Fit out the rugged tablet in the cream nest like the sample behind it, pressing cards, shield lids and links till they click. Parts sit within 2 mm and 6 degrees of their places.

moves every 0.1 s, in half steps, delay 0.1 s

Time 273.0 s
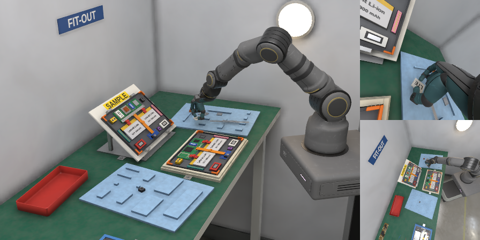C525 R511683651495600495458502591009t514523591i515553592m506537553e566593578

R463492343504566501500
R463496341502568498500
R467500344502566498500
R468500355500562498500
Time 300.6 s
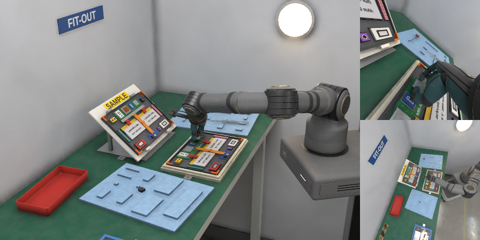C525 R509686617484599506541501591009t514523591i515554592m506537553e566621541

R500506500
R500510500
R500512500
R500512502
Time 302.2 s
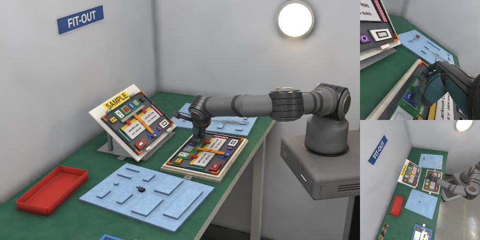C525 R509688617477597508540502591010t515523590i516554591m506537554e568621539

hold
R500526502
R500516502
R500508502
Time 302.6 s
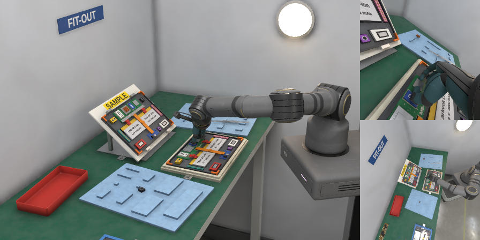C525 R509688617476597507540503592010t515523590i516554590m506537553e568622538

R500500502500500498500
hold
hold
R500502500
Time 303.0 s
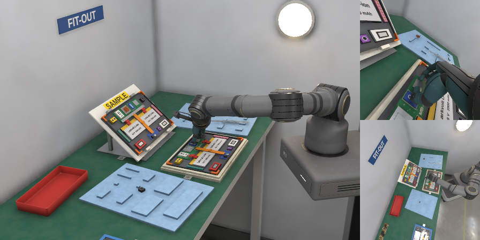C525 R509688617477597508540502592009t514523591i515553592m506537553e569622538

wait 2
Rt501511495i502490495
R500500500t500499500i500499500
Ri500501500
R498496502t499498500i499502500
R498490500t499497500i499503500
R502482502t499497500i499505500m500500501
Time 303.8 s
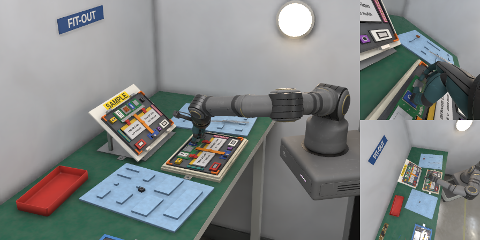C525 R509687617477597508540502592011t514522591i515554592m506537553e569622538

R510474512t500499500m500499505
R519470526499498496500m500498506
R536476552497496493500m500499506
R554488574498494491500m500500505
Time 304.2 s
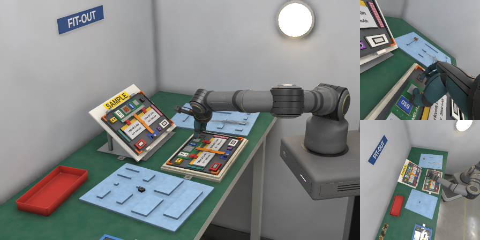C525 R512682621479598507539502592014t514520591i514559592m506536558e569618540

R569496594498492489500
R577500604497490487500
R580500608497490485500m499501501
R580500606497490485500
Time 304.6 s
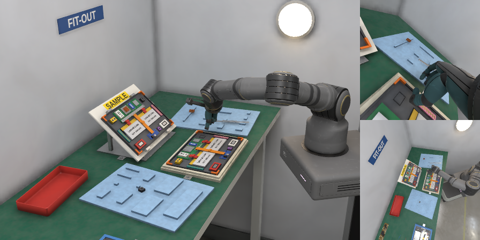C525 R526682639486599503534502594015t514520591i514559592m506536562e565610548

R576500599498492487500
R567502589498492489500
R555510572500494492500
R542520555499496494500
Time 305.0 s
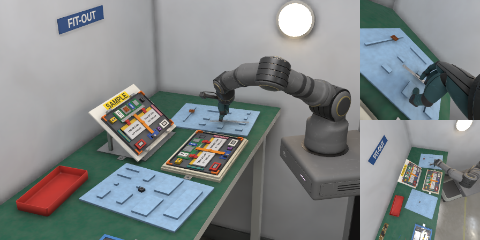C525 R537682653492600501530501596015t514520591i514559592m505537562e563606558

R527522536501496496500
R518520524501498496500
R510514512
R505510507
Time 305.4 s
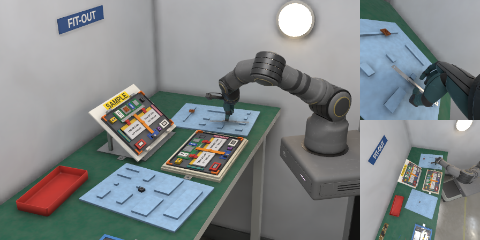C525 R543686660495600501528500596015t514520591i514559592m505537562e561604566

hold
R502502502
hold
hold
hold
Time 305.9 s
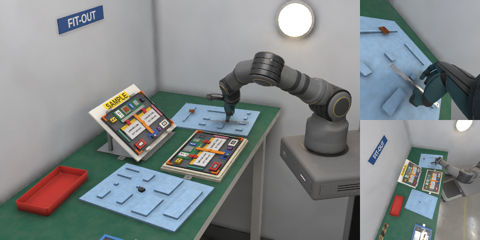C525 R543687661495600501528500596015t514520591i514559592m505537562e560605567

R498502500t501505500i501495500
R498506502498498500500
R500510502i500495500
R500512502i500497500
R500510500
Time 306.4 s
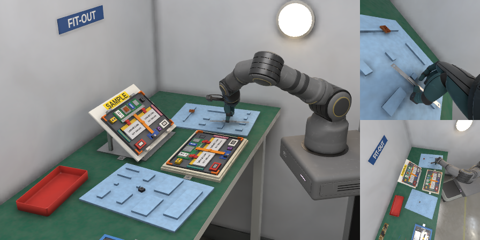C525 R543688661496600501527501596008t515525591i515554592m505537562e560605567

Rt500502500
R500502500t500502498i501495498
Rt500499500i500499500
Rt500502498i500496498
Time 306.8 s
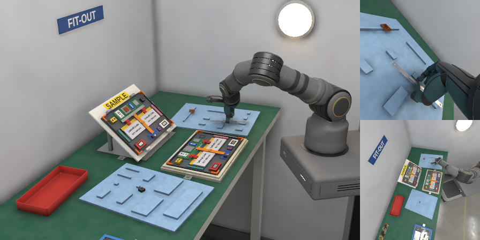C525 R543689661496600501527501596004t515527590i515551591m505537562e559605568

Rt500500501i500502500
Rt500503500i500496500
Rt500504501
Rt500504500i500496501
Rt500504500i501495500
Rt500503500i501495500
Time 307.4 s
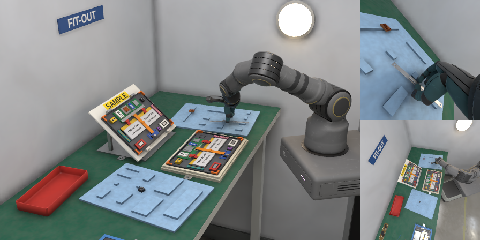C525 R543689661496600501527501596000t515531591i515547592m505537562e559605568

Rt500503500
Rt500501499i500499499
Rt500503497i500497497m500500498
R500498500m501500497
R500488500t501505498i501495498
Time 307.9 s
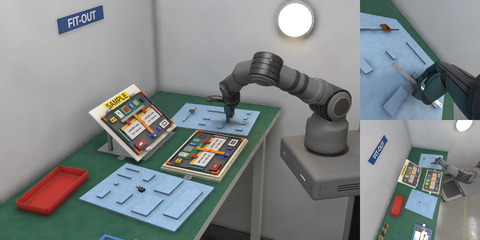C525 R543689661496600501527501596000t515531590i516546592m505537560e559605568

R500476500t501506498i501495498m500500497
R500464500e508490489
R495462497500498502500m500500497e511488488
R486468489500490502500
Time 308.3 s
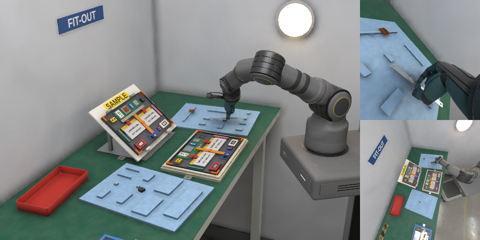C525 R543685661496600500527501596000t515531591i516545592m505537558e560604567

R471480474500478502500
R452490455500462500500t500506497i501494497m500500498
R436496436500448502500
R426500422500438502500
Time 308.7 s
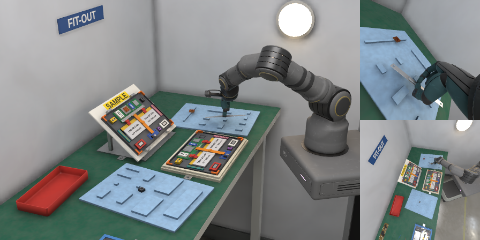C525 R537681655495600500511501599000t515531591i516545592m506537555e564600564

R424500413499432504500m500501498
R427500407502432502500
R432498402499430504500
R439500398499432504500
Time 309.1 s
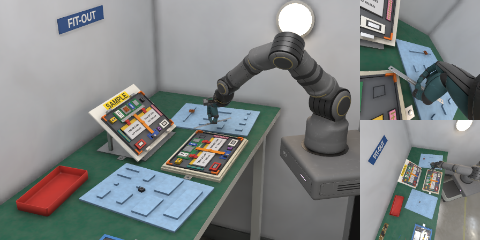C525 R524681639494600498470501596000t514531591i516545592m505538553e573591563

R444498397497430504500
R450500394498432502500
R458498395497434504500
R468498399497438504500
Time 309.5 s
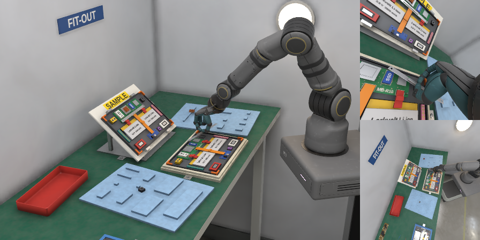C525 R514682620494600494433501574000t514531591i516545592m505538553e581582570

R475496411497446504500
R482498429498458502500
R488502449498468502500
R493508466498480500500
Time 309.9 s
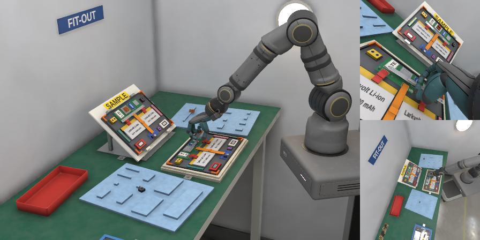C525 R509682604495600491412500548000t514531591i516545592m505538553e587578581

R496510479498488500500
R498510487498494500500
R499508494
R500504498500498500500
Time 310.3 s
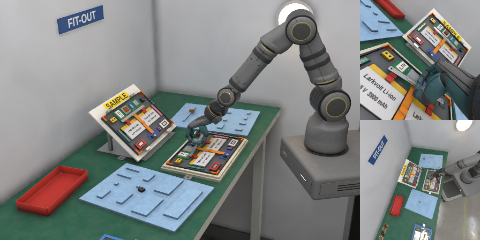C525 R509683601496599491410500543000t514531591i516545592m505538553e586578583

hold
hold
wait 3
R498498500498506502500
R498498500495510503500
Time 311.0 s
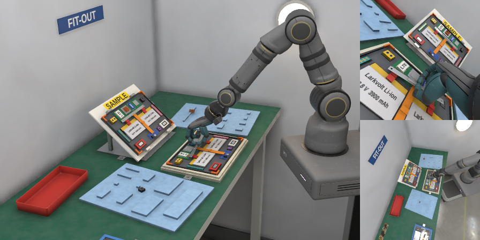C525 R509684601496599491409500542000t514531591i516545592m505538553e586579583

R500500500495514503500t502506497
R500502500495512503500
R500502500496510501500
R500500502496508501500
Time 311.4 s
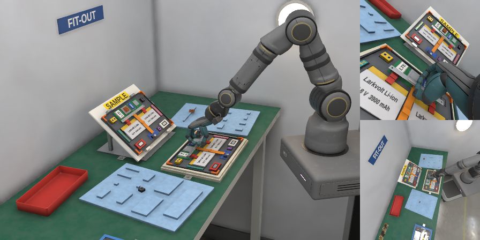C525 R509684601493599488412500548000t515531591i516545592m505538553e586579582

R500504502
R500508500
R500512500
R500514500
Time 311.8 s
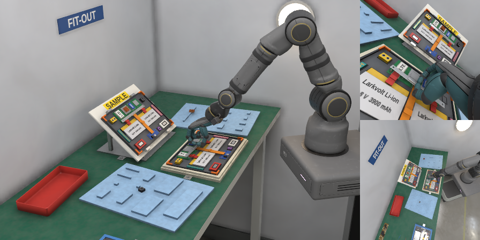C525 R509684601492599487414500551000t515531591i516545592m505538553e586579582

R500514500
R498510502
R500500500
hold
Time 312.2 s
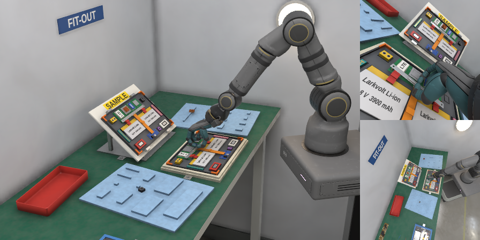C525 R509686601492599487414500551000t516531591i516545592m505538553e584580583

hold
hold
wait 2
R498494502
R498488502
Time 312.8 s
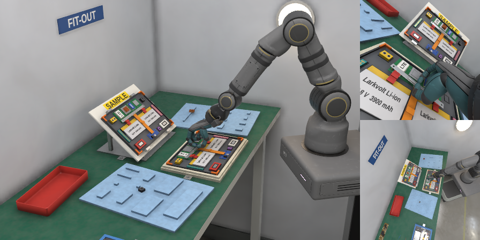C525 R509686601492599487414500551000t516531591i516545592m505538553e584579582

R498484502
R500484500
R500488500
R500492500
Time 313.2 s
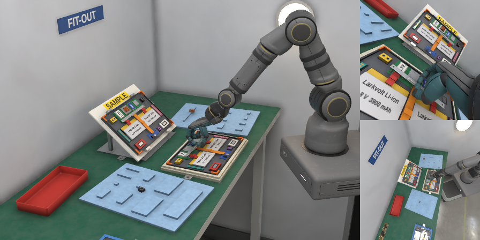C525 R509684601492599487414500551000t516531591i516545592m505538553e586579582

hold
hold
hold
R500504502500496500500
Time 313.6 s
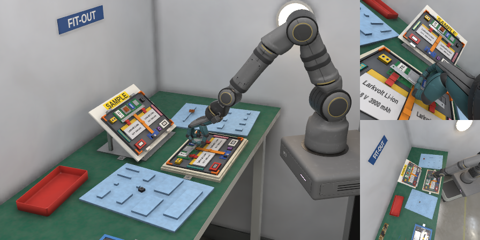C525 R509683601492599487414500551000t516531591i516545592m505538553e587578581

R499508504498488502500
R499508506495482503500
R499504504495482503500
R498502502495488503500
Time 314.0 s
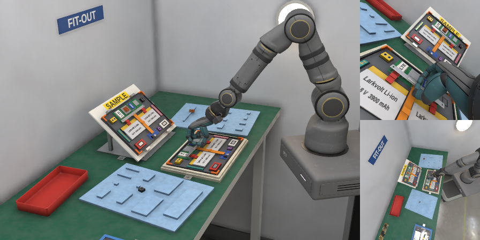C525 R509684601493599485411500545000t516531591i516545592m505538553e586579587

R498506500498494502500
R498510500
R500512500
R500512500
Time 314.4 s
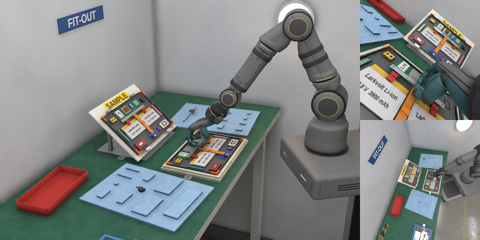C525 R509685601492598483409500541000t516531591i516545592m505538553e587579593

hold
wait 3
Rt500505497i500496498
R500498500t500502499i500498499
Rt500499500i500501500
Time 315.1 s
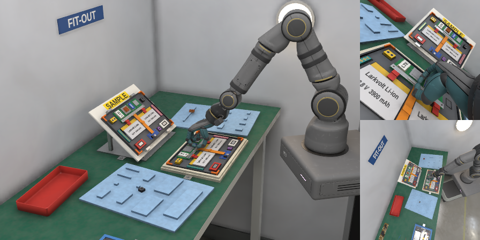C525 R509687601492598483409500541000t515531591i516545592m506538553e586580593

R500496500
R498496502t500498500i500502500
R498494502t500494500i500507500m500499503
R498490502t499492500i499510499m500499506
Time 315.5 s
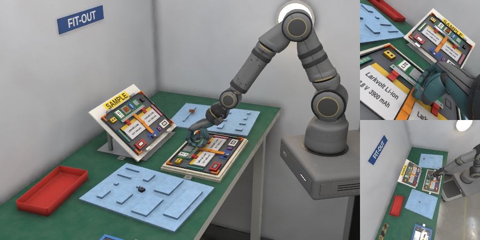C525 R509686601492598483409500541000t515530591i516547592m506538553e586579593

R498484498t499494499m500498506
R493480486500492500500m500500506
R479480471502484500500
R458484445502468498500
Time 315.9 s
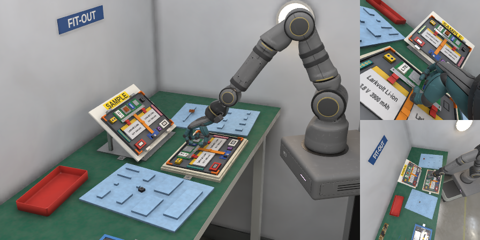C525 R508683600493598483408500539010t515523590i515556591m506536560e588579592

R439492418505452497500m500500502
R425498397505440497500
R417500385506434499500
R414500380506432501500
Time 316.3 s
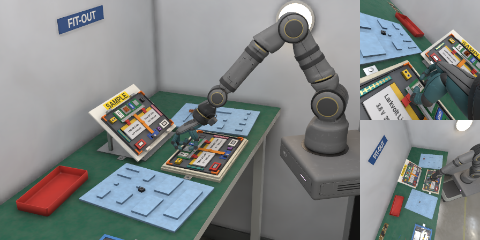C525 R498682585499599485401501510011t514523590i515556591m506537562e583581594

R413498378505430503500
R415498378505430503500
R414498380505430503500
R421500388505436503500
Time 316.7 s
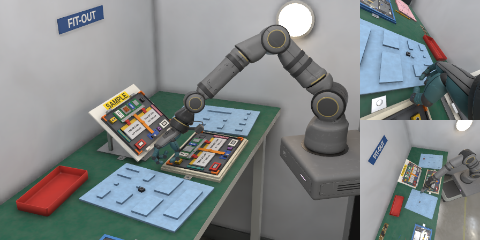C525 R482682564504599490405501468011t514523590i515556591m506537563e570592597

R429502400504442503500
R443512419501454504500
R456522438501464504500
R470526459502476502500
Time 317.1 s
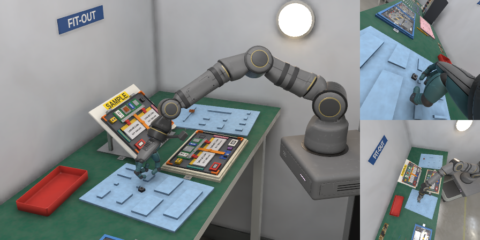C525 R470683547505600494422501438011t514523590i515556591m506537563e557608594

R481522472502484502500
R491514486500492502500
R495508493500496502500
hold
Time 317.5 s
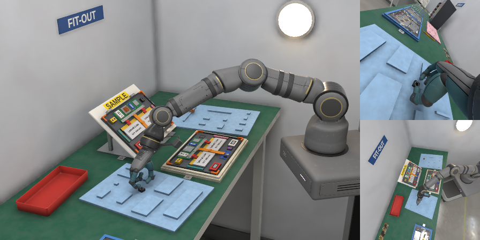C525 R467687542505600495428500430011t514523590i515556591m506537563e552618590

R498502498500498500500
hold
hold
hold
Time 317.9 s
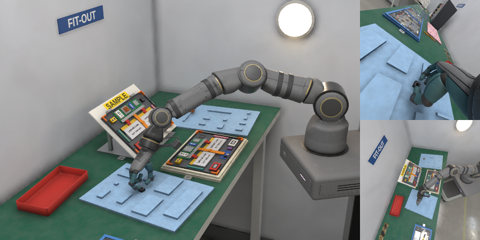C525 R466687541505600495429500430011t514523590i515556591m506537563e552619589

R500488502t500502500i500498500
R502478502500502500500t500504500i500496500
R509470514500508500500i500496500
R521472529500516498500t500503500i500496500
R539480557501532496500t500502500i500496500
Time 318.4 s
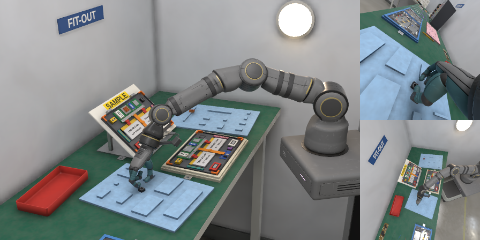C525 R467684542505600495428500431006t514526590i515553591m506537563e553616590

R558490583501548494500t500502500
R574496605502560492500t500502500
R582500617502566492500t500498500
R586500620502570490500t500501499i500497499m500500499
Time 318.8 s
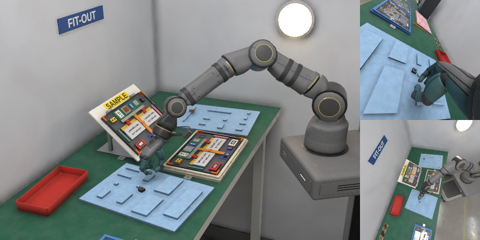C525 R476682555506600494413503452002t515528590i515549591m506537563e562601595

R585500622500570490500t500501500i500500501m499500500
R585500622498572489500i500499500
R585500622498570489500t500504499i500497499m500500498
R579500612498566491500t500501501i500501500m501500500
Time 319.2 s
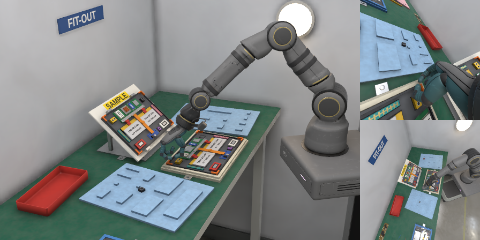C525 R491682576508599491401508493001t515529590i515548592m505536562e575586593

R571500600498558491500
R557500581497548493500t500499501m500500501
R544502562499536494500
R530508543499524496500
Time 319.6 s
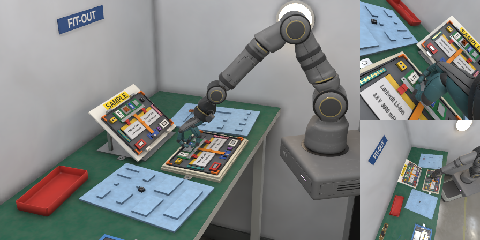C525 R505682594508599485405512530000t515530591i515549592m506536562e584580589

R519512526500516498500
R511514517500508498500
R505510507500504498500
R501506504
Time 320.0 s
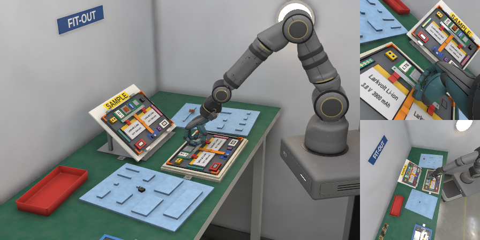C525 R509684600508598484410514541001t515530591i515549592m505536562e585579588

hold
R500500502
hold
hold
hold
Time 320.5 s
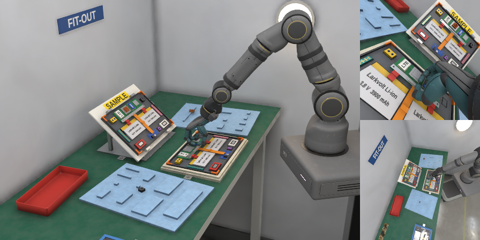C525 R509684601508598484410514542001t515530591i515549592m505536562e585580588

R500502500
R500506502498500502500
R500510502
R500512502
R502510500
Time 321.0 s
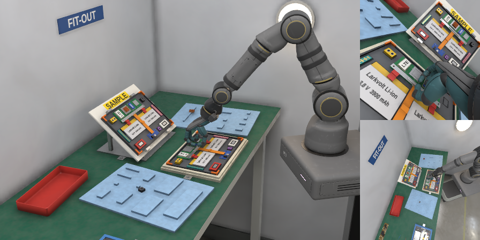C525 R509685601507598483410514542001t515530591i515549592m505536562e584580589

hold
R500502500
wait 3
Rt500505500i500495500
hold
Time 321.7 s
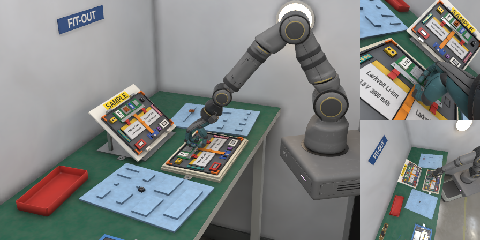C525 R510687601507598483410514542001t515530591i515549592m505536562e584580589

Rt500505500i501495500
Rt500500499i500499499
Rt501503498i501497498m500500499
Rt501505496i501495496m500500497
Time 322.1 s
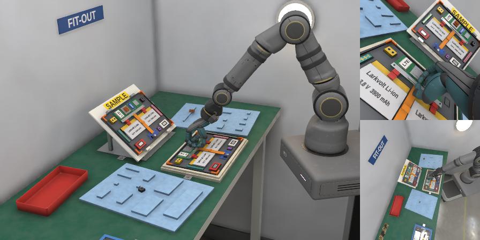C525 R510686601507598483410514542000t514532592i516546593m505536562e584580589

Ri501495497
Rm500500497
R500496502m500500497
R500488502
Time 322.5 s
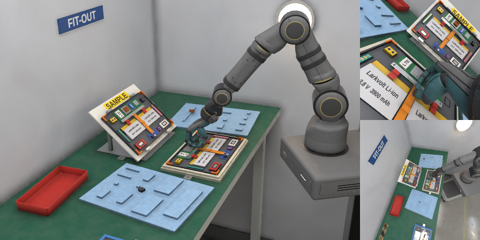C525 R510687601508598483410514542000t515532591i516546592m505536559e584580589

R500476500m500500497
R500464500
R500466500
R500482500503500505500m500500498
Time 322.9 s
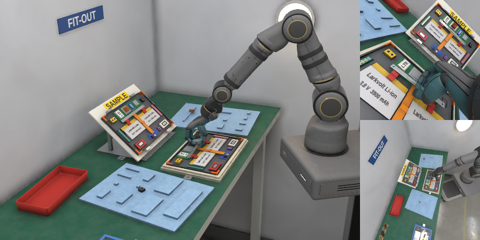C525 R510683601508598483410514542000t515532591i516546592m505537556e586579589

R498498500505500507500
R498504500508500512500
R498504500509500514500m500501499
R498502498507500514500
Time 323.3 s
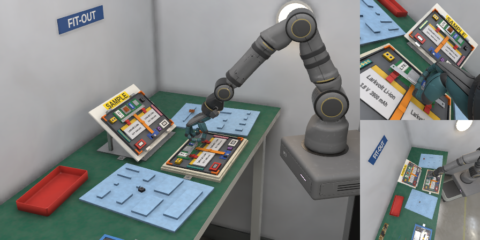C525 R509681601504599486410510542000t515532591i516546592m506537554e588578587

R498504498506500509500
R500508500505500507500
R500512500
R500510502502500502500
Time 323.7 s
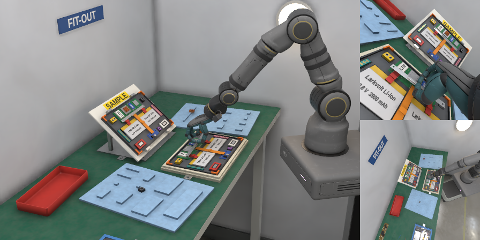C525 R509682601497599490409501542000t515532591i516546592m505538553e587578583

R500508502
hold
hold
hold
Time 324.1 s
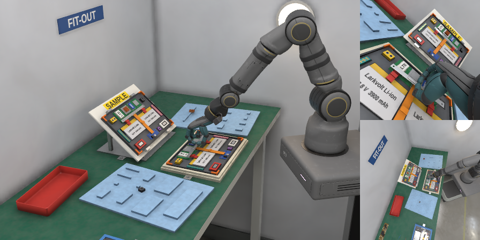C525 R509684601496599491409500542000t515532591i516546592m505538553e586579582

hold
R498496500
R498492500
R500494500496500501500
R502498502491498504500
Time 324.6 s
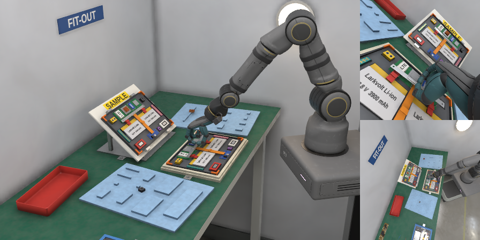C525 R509683601496599490409500542000t515532591i516546592m505538553e587578583

R501504504489498506500
R502506502489498506500
R500504500491498504500
R500502500491498502500
